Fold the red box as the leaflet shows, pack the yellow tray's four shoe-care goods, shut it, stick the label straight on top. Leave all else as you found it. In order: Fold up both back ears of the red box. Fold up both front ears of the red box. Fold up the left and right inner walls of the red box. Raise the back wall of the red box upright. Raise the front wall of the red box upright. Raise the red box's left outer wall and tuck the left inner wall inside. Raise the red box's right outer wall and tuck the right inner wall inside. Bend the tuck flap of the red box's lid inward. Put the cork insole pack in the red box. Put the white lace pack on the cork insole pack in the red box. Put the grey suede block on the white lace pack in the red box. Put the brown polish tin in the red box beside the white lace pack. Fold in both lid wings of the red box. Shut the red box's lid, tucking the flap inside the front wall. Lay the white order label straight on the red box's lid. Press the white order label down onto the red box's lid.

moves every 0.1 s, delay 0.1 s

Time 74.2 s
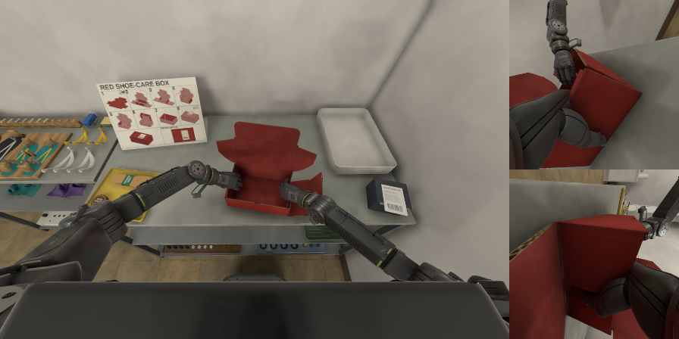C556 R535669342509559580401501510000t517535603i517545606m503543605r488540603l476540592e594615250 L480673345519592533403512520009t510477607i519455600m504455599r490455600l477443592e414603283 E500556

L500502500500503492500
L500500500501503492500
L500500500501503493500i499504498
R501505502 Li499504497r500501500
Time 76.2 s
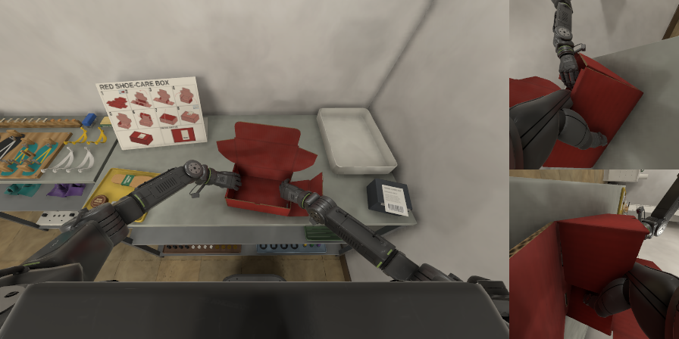C556 R536669341509559580401501510000t517535603i517545606m503542605r489540603l476540592e595615248 L480672344526591533405519523011t511477606i521452604m504455601r490452602l477443592e414605280 E500556

Lt504464485m500503499
hold
hold
Lt500483495i496514493m501512490r501514493
Lt502476492
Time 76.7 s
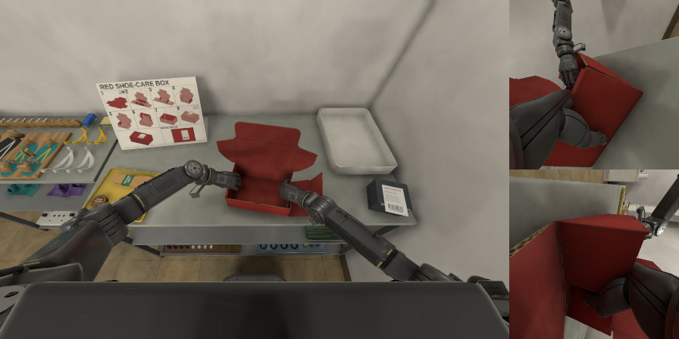C556 R536669341509559580401501510000t517535603i517545606m503542605r489540603l476540592e595615248 L480672344525591533404518523009t511476606i521452604m504456600r490451602l477443592e414604280 E500556

Lt503469488i496512493r501512493
Lt504464486i497512492r502510492
Li498513491r502511492
Rt499524487r501496498l500498499 Lt504463485i500513491
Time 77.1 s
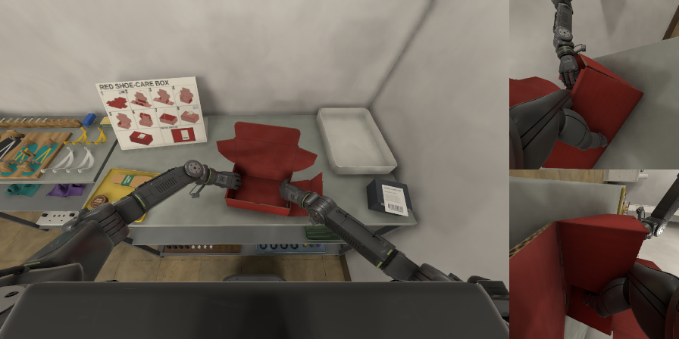C556 R535669341509559580401501510000t517535603i517545606m503542605r489540603l476540592e594615248 L480672344526591532405519523006t511478606i517460600m504459598r489459598l476443592e415605280 E500556

hold
hold
hold
L499505500501500500500
L499509500501499502500
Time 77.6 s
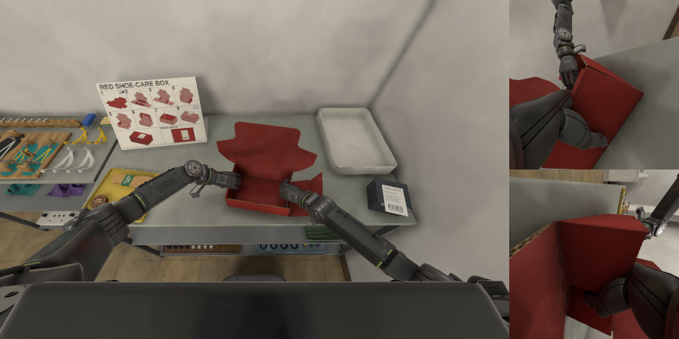C556 R535669341509559580401501510000t516535603i517545606m503542605r488540603l476540592e594615248 L480672344527591532405519524005t511478606i517461600m504460598r492460597l477443592e415605281 E500556

L499512500502498504500
L498515500502498504500
L498516500502498503500
L498516500501499502500t500487497
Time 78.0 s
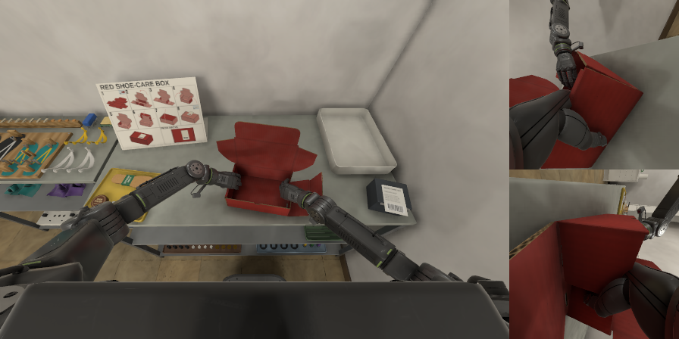C556 R535669342509559580401501510000t516535603i517545606m503543605r488540603l476540592e594615249 L480673345522592533404515522005t510477606i517460600m504460597r492460597l477443592e414604282 E500556

Lt502479494
Lt505470490
Lt506466488
Lt507465487
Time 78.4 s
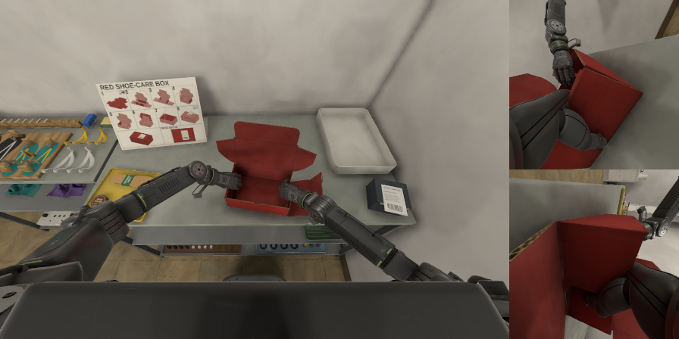C556 R535669342509559580401501510000t516535603i517545606m503543605r488540603l476540592e594615250 L480673345518592534403512521005t510479606i517462598m504461596r492461596l477443592e414604282 E500556

Lt507464485
hold
R499501502500500500500
hold
hold
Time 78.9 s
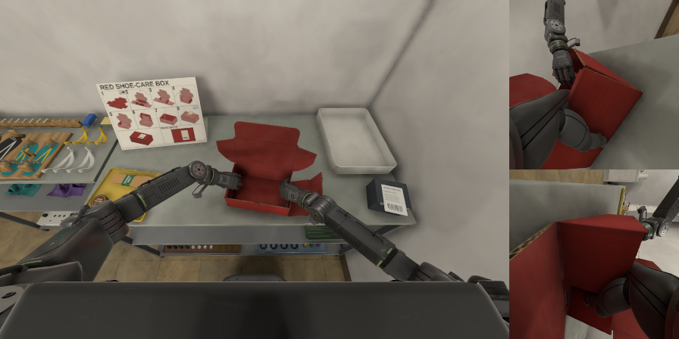C556 R535669342509560579401502510000t516536603i517545606m503543605r488540603l476540592e594615250 L480673345518592534403511521005t510478606i517462598m504461596r492461596l477443592e414604282 E500556

hold
R499501502500500500500
hold
hold
hold
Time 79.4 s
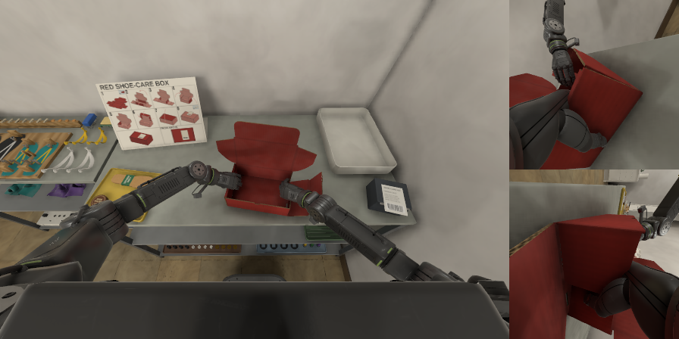C556 R535669341510561579401502511000t516536603i517545606m503543605r488540603l476540592e594615250 L480673345518592534403511521004t510478606i517462598m504461596r492461596l477443592e414604282 E500556

R499503502504500501500t499517492i500487495m501495498r501497499l501499500 L497507500500503494500t501491499i500508495m500506496r500506496
R499504502507499501500t499505498i500496499m500499499r500499500 L497501500499505491500t500497500i500503499m500502499r500502499
Rt500499500i499500500m500501500r500501500l500501500 L498497500499506489500t500501500i500499500m500499500r500499500l500499500
R500504502t500499500i499501500m500501500r500502500l500502500 L498494500499505490500i500498500m500498500r500498500l500498500
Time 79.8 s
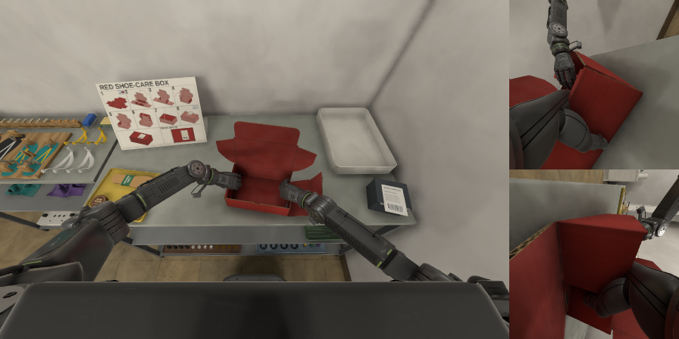C556 R535669341509559580401501511000t516535603i518546606m503543605r488540603l476541592e594615249 L480673344521592533404514523007t510481606i517462598m504461596r492462596l477443592e414604282 E500556

R500504502501500501500t499499500i499502500m500502500r500503500l499503500 L498495500500502494500t500499499i500497500m500497500r500497500l500497500
R500503501499500501500t499499500m500503500r500503500l499504500 L498497500501500499500t500500499i500498500m500497500r500497500l500497500
R501501499495500502500t498494500i499510500m500509500r500508499l500507500 L499499500502498504500t501504499i500491503m499491503r500491502l500494500
R501497499491500502500t497485501i500514500m500512500r500515499l500519500 L499499499502497506500t502508498i501479505m499481506r500485504l500489500
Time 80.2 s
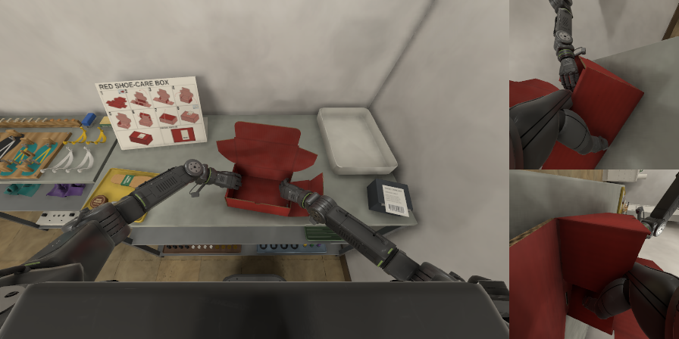C556 R536669341509560580401500510002t516532603i517548607m503546605r488544603l476544592e595614248 L480672343527591532405519526012t510482606i517458599m504457597r492458596l477440592e415605280 E500556

R501487501487500503500t496476500i501517499m500516500r499521500 L499500499502497507500t502511499i501472506m499480508r499477505l501487500
R500476501485500503500t497474500i501514499m501517500r500519500l501519500 L499501498502497508500t501511499i501475503m500480505l501488499
R500466501483500503500t499486500r502512499l500511499 L500501499502497508500t501507500i500486501m500485503r499486502l501494499
R501460498483500504500t500498500r502506499l501508499 L500501498502497508500i500495500r499490501l500499500
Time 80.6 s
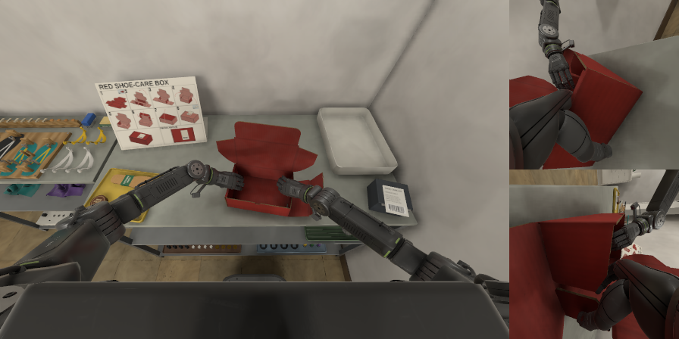C556 R536665341507571570401499511045t512507604i517566606m503564605r488565603l476565593e599611253 L480672343518592534403510523049t512493604i518429605m503434605r491435602l477425591e413603280 E500556

R510456489484503508500t500505501 L500501499502497508500l500502501
R520454478486506512500 L499501499502496508500t500499500r499496500l500501501
R530453470487510514500 L499501499502496508500t500499500e498492508
R537456467488511516500t500501500 L500501498502496508500l500499500
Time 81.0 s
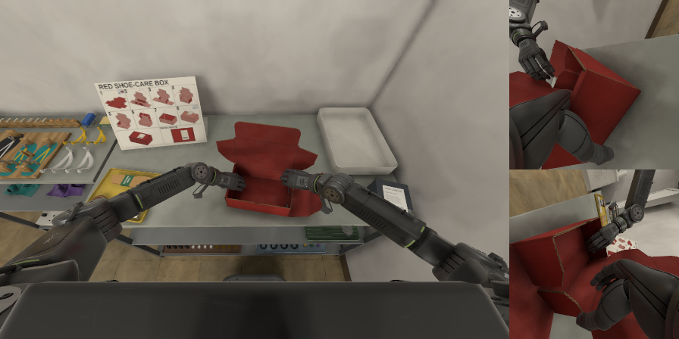C556 R539651337502582557402492515046t513510605i517569606m503568605r489569602l477570592e607603255 L479672343508593537402501519055t513495604i518427605m503427605r490427602l477425592e412601281 E500556

R546464471488512516500 L500501498501497508500
R553474476489512515500 L500501499501497508500
R561486484490512514500 L499503499
R564499489492512513500e523453481 L500506500501499503500
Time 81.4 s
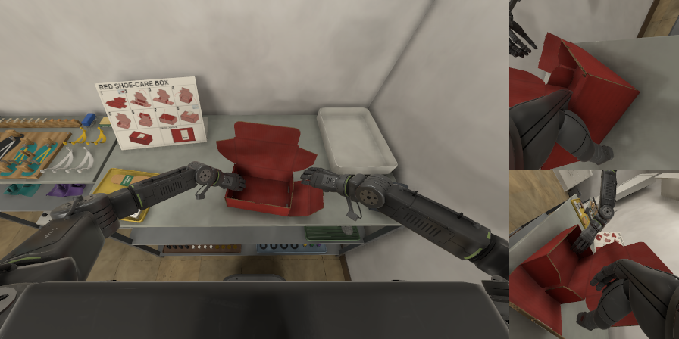C556 R554640327494589546407478530045t513510605i517569606m503568605r489569602l477570592e621587247 L479673343498592538401492515055t513495604i518427605m503427605r489427602l477425592e411599283 E500556

R561516495494510512500e508487477 L500507499
R551532498498507512500 L500508499
R531547500502502512500
R511557502506498512500
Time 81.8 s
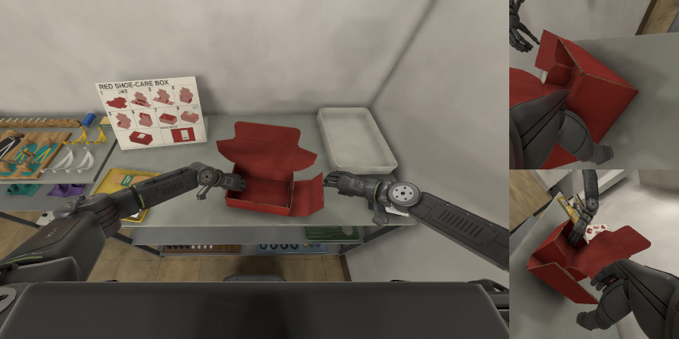C556 R572645326485590541414468540045t513510605i517569606m503568605r489569602l477570592e625578240 L479674344497592539402491515054t513495604i517428605m503427605r489427602l477424592e412599284 E500556

R487557505508493513500
R469548507510491515500e447566506
R461524508510491516500 Li501498500
R462502508510493515500 Li502498500
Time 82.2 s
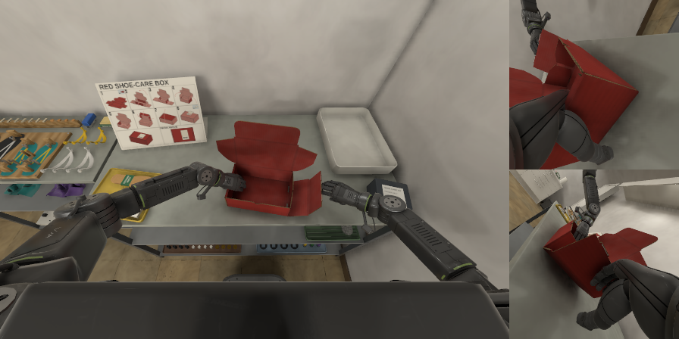C556 R568662328468582547418451530045t513510605i517569606m503568605r489569602l477570592e611602237 L479674344498592538401491515054t513495604i517428605m503427605r489427602l477424592e412599284 E500556

R465487507509494514500 Li502497501
R466483507508495514500
R465485507507495512500
R464488508505496510500
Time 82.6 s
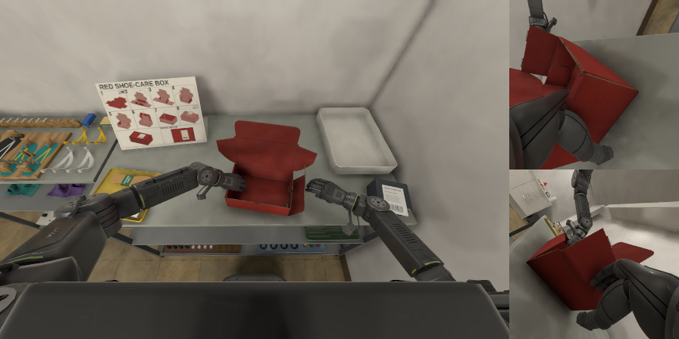C556 R558660330454572552425437520045t513510605i517568606m503568605r489569602l477570592e601611239 L479674344498592538401491515054t513495604i517428605m503427605r489427602l477424592e412599285 E500556

R462492507503498507500 Li502496500
R461495506502499504500i501501499e485509507
R461498500e488507502 Li503496500
R464499495 Li503495500
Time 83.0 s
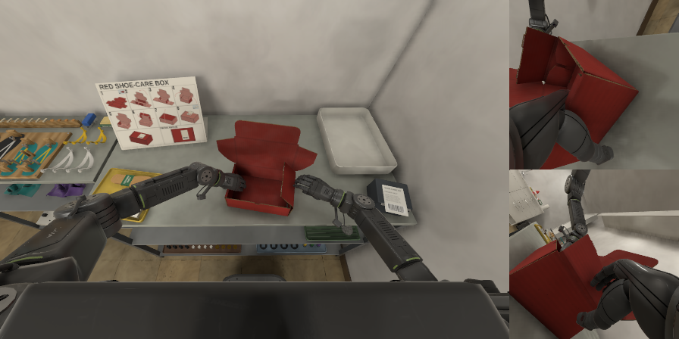C556 R544656333446565554430430514045t513510605i517567605m503568605r489569602l477570592e595615241 L479674344498592538401492515054t513495604i517428606m503427605r489427602l477424592e412599284 E500556

R474500493
Ri501501501
hold
hold
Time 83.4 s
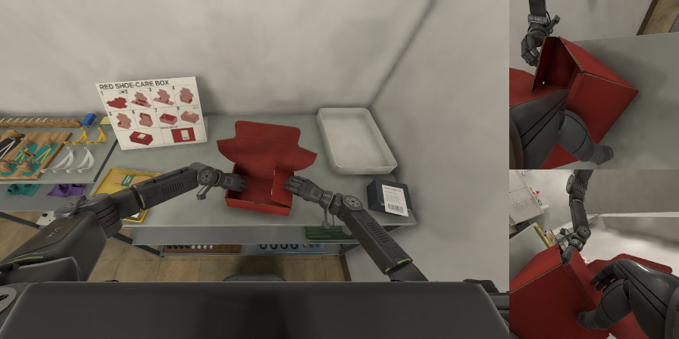C556 R536656332446564554431429514045t513510605i518569605m503568605r489569602l477570592e593617241 L479674344498592539401492515054t513495604i517428605m503427605r489427602l477424592e412600284 E500556

hold
Ri500499500 Li503495500
R499501500500497498500t500505500i500495500m500495500r500495500l500494500
R499503502500493493500
R498505503500488489500i500495500m500495500r500495500l500494500 Lt500499501i503494500
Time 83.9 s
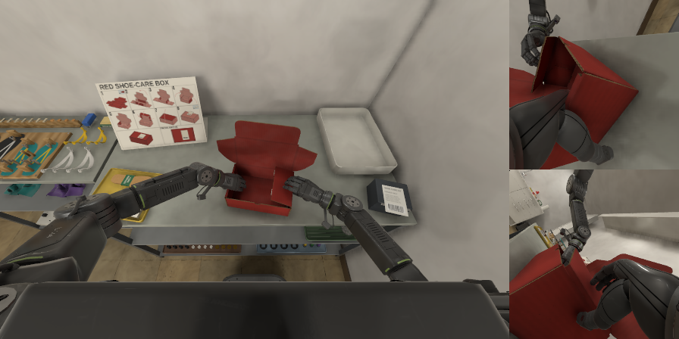C556 R536656331445564553430430514044t513511605i518569605m503568605r489568602l477569592e593617241 L479674344498592539401492515054t513495604i517428605m503427605r489427602l477424592e412600284 E500556

R498507504500486486500t500500499i500499500m500498500r500495500l500496500
R498507504500485486500t500507499i500495499
R498507504500485486500l500499500
R498510504499489484500m500499500r500498500l500499500 Lt500498500i501500500m500501500r500504500l500505500
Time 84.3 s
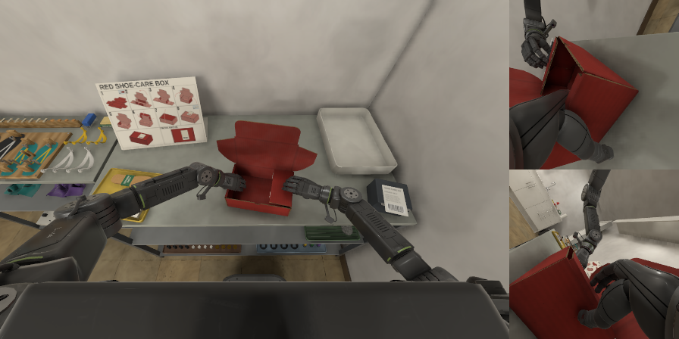C556 R535658332447571546421439503038t513514604i518567605m504563605r489561602l477563592e596614248 L479674344498592539401492515054t513494605i518428605m503427605r489427602l477424592e412600284 E500556

R498514503498496481500i500494500l500499500 Lt500491500i500505500m500503500r500506500l500507500
R497519503497503480500e511488514 Lt501484498i500509499m500505499l500505500
R497521503497507479500t500505500i500494500m500498500r500499500l500498500e511488512 Li500508500
R497522502497507482500t501505500r500498500l500498500 Lt501491498i501510499m500506499r500503500l500502500
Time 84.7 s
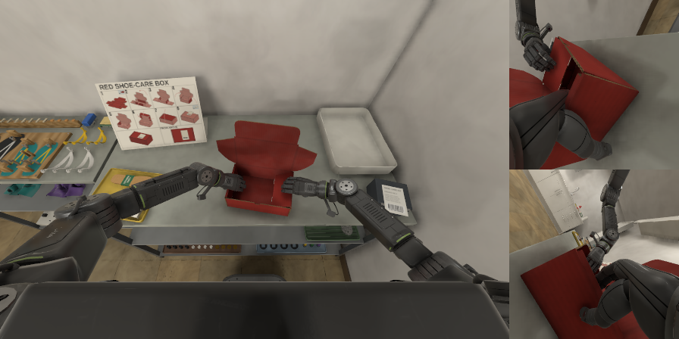C556 R535662333459582541410456498033t512518604i518565605m504562605r489559602l477562592e599610254 L479674344498592538401492515045t513487605i517429605m503430605r489432602l477431592e412600284 E500556

R497520501498506486500t501506499i500495499m500497499l500497500 Lt500501500i501506500m500503500r500505500l500505500
R497516500499504491500t501507499i500494499r500497500 Lt500506501i501504500
R498510500t501508498i500494499m500497499l500498500 Lt499508501i501500501m500499501
Rt502509498 Lt500507501i501499501
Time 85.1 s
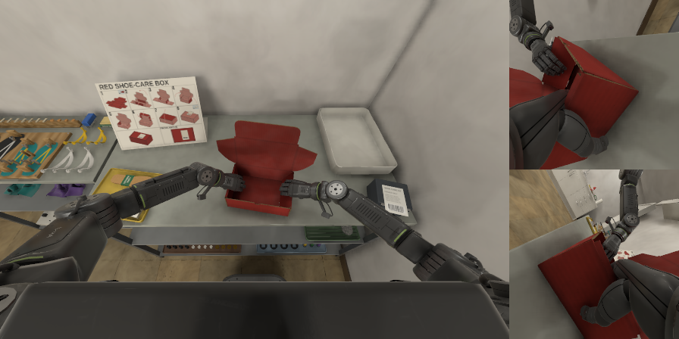C556 R535669334477589540404473506027t512520604i518561605m504560604r489557602l477559592e600608257 L479674344498592538401491515035t513482604i517435605m503435604r489436602l477435592e412600284 E500556

Rt502510498i500495499m500497500l500499500 Lt500505500
Rt502510498i500495499r500499500 Li501498500m500499500
Rt502507499i500496500m500498500 Lt500502500
Rt502504500i500498500m500499500 Lt500502500
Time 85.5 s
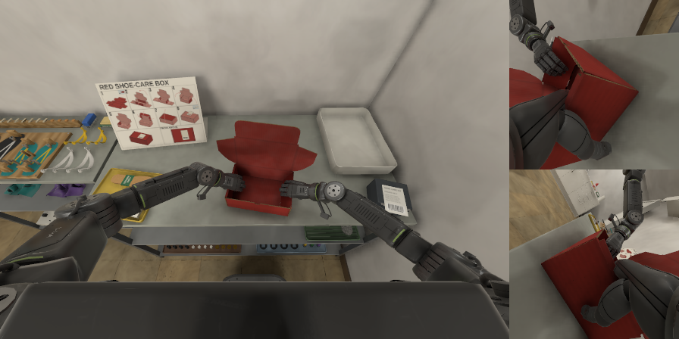C556 R535670334479589541404474507025t512521603i518560604m504558604r489556602l477558592e600608258 L479674344498592538401491515042t513489604i517435605m503433605r490437602l477436592e412600285 E500556

Rt502503501i500494501m500493501r500494500
Rt502512501i500488498m500491500r501485494
Rt501510502i501485495 Lt500501500
Rt500511501r501486493
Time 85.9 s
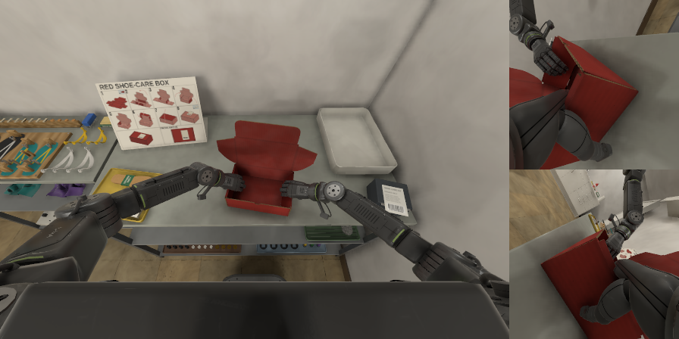C556 R535670334479589541404474507024t512520605i518557606m503555606r489552602l477558592e600608258 L479674344497592538401491515045t513491604i517434605m503433605r490437602l477436592e413600285 E500556

Rt500518499m500495499r501486493 Li501498501
R500501500500500500500t502528494i499492497r501486493
R501501500t502532492m500497499r502487492
Rt501529494
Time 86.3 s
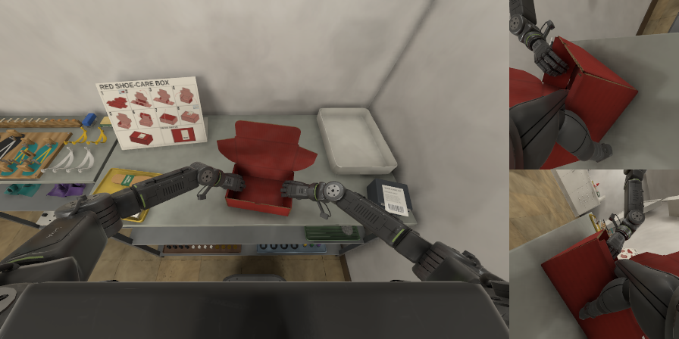C556 R535670334480589540403475507020t511518608i519552603m503551605r487547600l476557592e601608258 L479674344497592538401491515045t513491604i517434605m503433605r490437602l477436592e413600285 E500556

hold
hold
R499504501500501499500
R499507501499502497500
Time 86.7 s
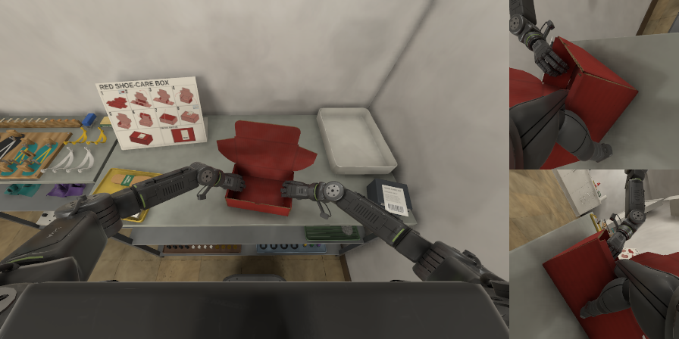C556 R535670334480589540403476506018t510520607i519551603m503550605r486547599l475557592e601608258 L479674344498592538401491515045t513492604i517434605m503433605r490437602l477436592e413600285 E500556

R500510501499503496500
R500513501499503495500
R500515502499503495500m500497499
R500516502499502495500m500497500
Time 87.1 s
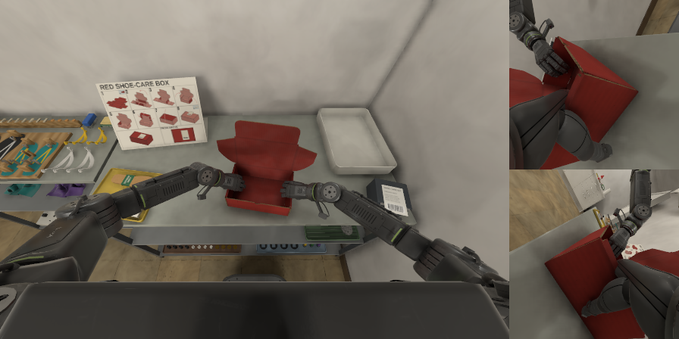C556 R536672334487591540402482510013t509523607i518548602m503548604r487545598l474556592e601607260 L479674345497592538401491515045t513492604i517434605m503433605r490437602l477436592e413600285 E500556

R500516501i500495498
R500517501500500498500i500496498
hold
Ri499496498
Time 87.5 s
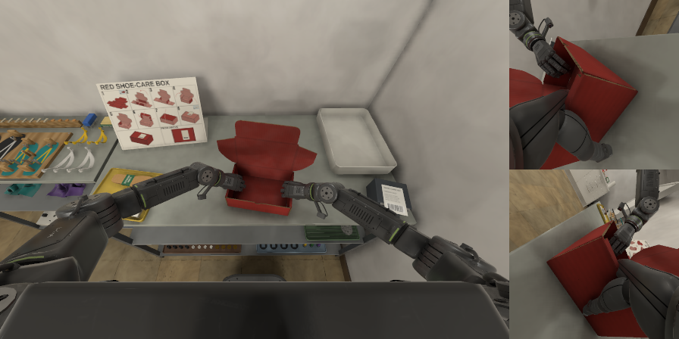C556 R536673335493592538402487513008t508524607i518543600m503546604r488542596l474557592e601607262 L479674345497592538401491514046t513492604i517434605m503433605r490437602l477436592e413600286 E500556

hold
hold
Re499499504
Re504491513
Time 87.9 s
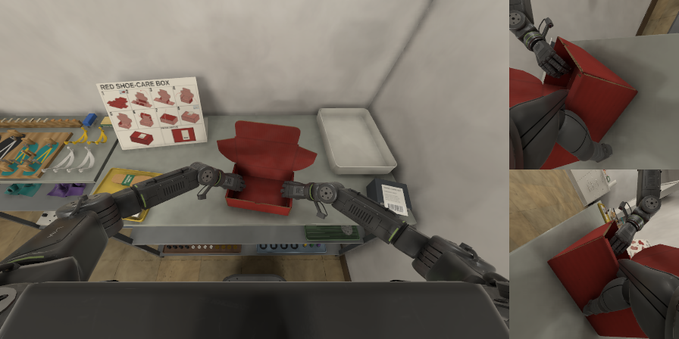C556 R537673335493592538402488513007t508524607i518543600m503546604r488542596l474557592e601607262 L479674345497592538401491514046t513492604i517434605m503433605r490437602l477436592e413600286 E500556

R499513501e507483521
Re507479525
Re505478527
Re502480526
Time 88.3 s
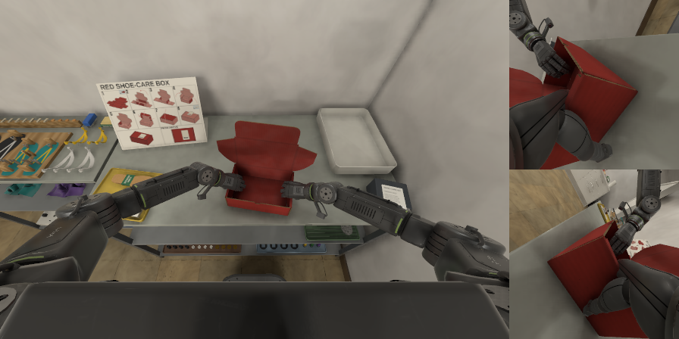C556 R536673335493592538402487513007t508524607i518543600m503546604r488542596l474557592e604601268 L479674345497592538401491514046t513492604i517434605m503433605r490437602l477436592e413600286 E500556

Re499482524
Re496486521
Re495491516
hold
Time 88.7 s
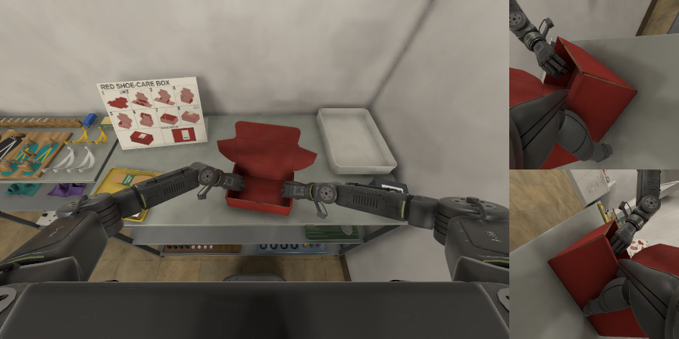C556 R537673335493592538402487513007t508524607i518543600m503546604r488542596l474557592e606591278 L480674345497592538401491514046t513492604i517434605m503433605r490437602l477436592e414600286 E500556

R499511501t503514498i500498499r502495497l502500500e496504502
R499509501t500502500i500499500r500499499l501500500e498507497 Li501499500
R499506500t500498500i500501500m500501500r500500499l500501500e499507495
R499503500t500498500m500502500r500501500l500502500e501508493
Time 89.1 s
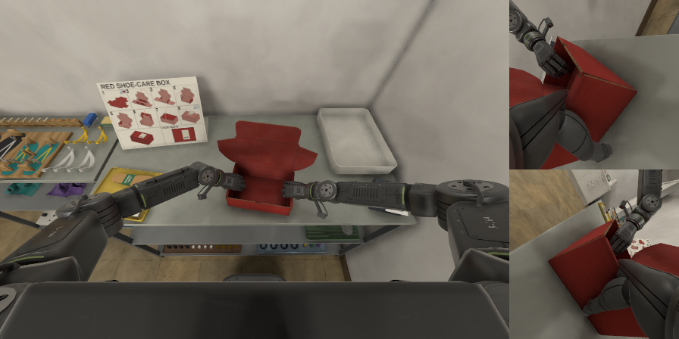C556 R537673335494592538402488513008t507524607i518544600m503546604r487543597l474557592e606584285 L480674345497592538401491514046t513492604i517433605m503433605r490437602l477436592e414600286 E500556

R498492501502499502500t500498499i500502500m500503500r500501500l501503500e504498497
R498471501t500497499i500502500m500504500r500502500l501503500
R498451500502501504500t502494498i500510503m500508501r499507502l500505500
R498438497503504509500t503491498i500520505m500513501r500516504l501511500
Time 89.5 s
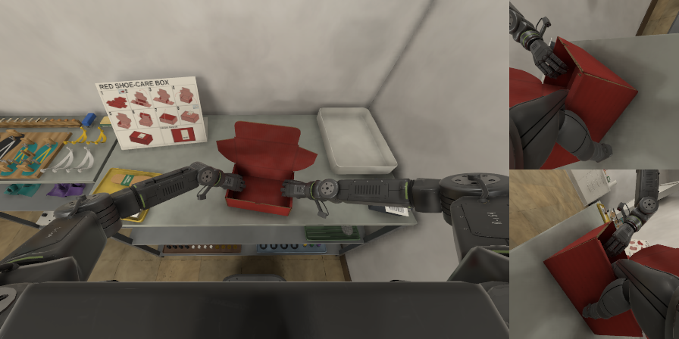C556 R537671334494592538402488512012t508522606i518546600m503549604r487545597l473560592e605581285 L479674344497592538401491515046t513492604i517434605m503433605r490437602l477436592e412599285 E500556

R498440494504508514500t504490498i500526504m500516500r500518504l503515500
R496448492505511518500t503488499i500525502m500517500r501519504l502515498
R496457493505513520500t502487499i500521500m500517500r501523502l502515495
R495463492505515519500t501485500i500519498m500519500r502520501l502512494
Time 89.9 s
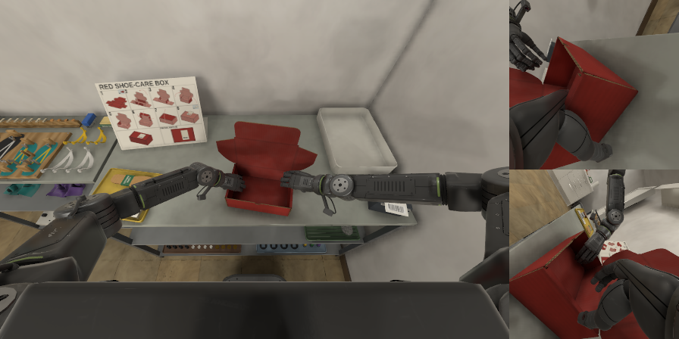C556 R536652333485589543405476519044t511511604i518571605m503565605r487564601l475576592e613571281 L479674344498592538401491515046t513492604i517434605m503433605r490437602l477436592e412599284 E500556

R494465493505517518500t501484500i500520494m500519500r502519499l502515492
R491466492505519517500t501486499i500515493m500515499r502514497l500516490
R490468493505520516500i500508496m500507500r501510498l499511493
R489469492504520516500t500497499i500501499r500504500l499504497
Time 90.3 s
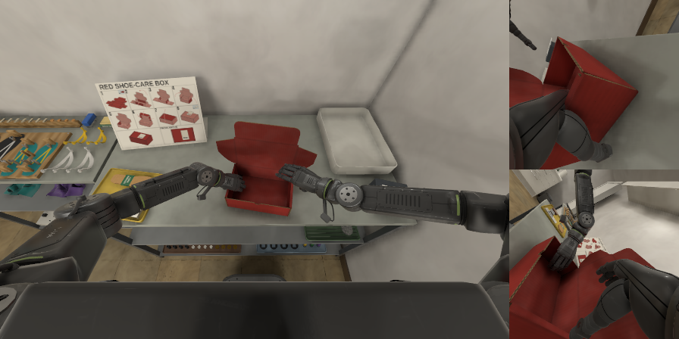C556 R533638330476582552419454535080t513491604i518597600m503589605r489589601l477592583e618573272 L479674344497592538401491515045t513492604i517435605m503433605r490437602l477436592e412599284 E500556

R489469492504520515500i500497502r500499502l500499501
R488469492504521515500i500496503l500496503
R488470492503521514500i500495503r500498501l500496503
R488470493503521514500i500495503l500495503
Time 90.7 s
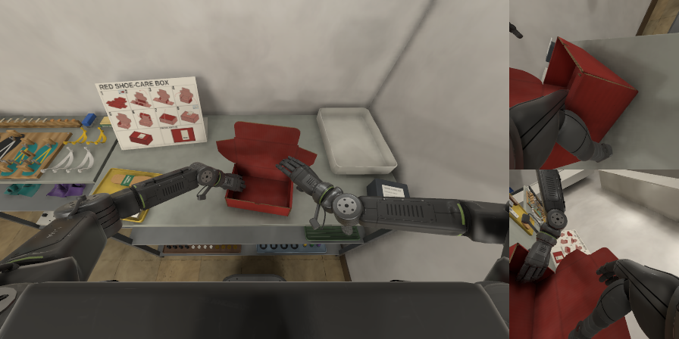C556 R530629329475576561435441548080t513490603i518595601m503590605r489591602l476593582e619575269 L479674344497592538401491515045t513492604i517435605m503433605r490437602l477436592e412599284 E500556

R488470495503521513500i500495502
R488470497503521513500
R488470501503521512500l501498501
R489470507503522512500
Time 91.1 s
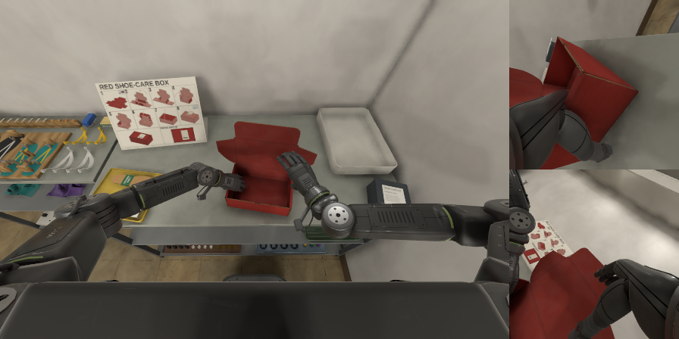C556 R526618327480569569461430559080t513490603i518589604m503590605r489590602l476588585e616580271 L479674344497592538401491515045t513492604i517435605m503433605r490437602l477436592e412599284 E500556

R489470515502523510500e471531515
R490471527501524509500e465537513
R490471538500524507500e456551503
R492471548500524506500e443562495
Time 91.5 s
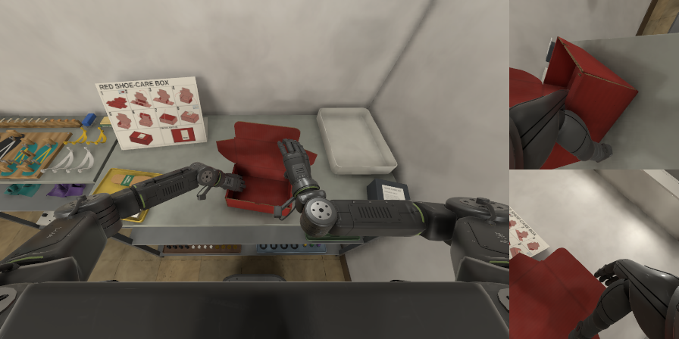C556 R523608333491566574485425565080t513490603i518589604m503590605r489590602l477586586e607589276 L479674344497592538401491515045t513492604i517434605m503433605r490437602l477436592e412600284 E500556

R495479551499522504500e437563487
R500497547499516503500e447551483
R503514540e461536481
R503525535e473526481
